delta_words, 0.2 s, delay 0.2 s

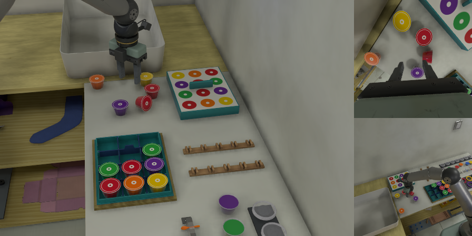R -143 747 1205, 0 100 1, 84 1 -55, 51. Camera 843, 1 60 80, 100 -1 0

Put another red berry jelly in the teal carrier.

R right 9 near 9 tipaway 7 ccw 15 tipright 2 open 12
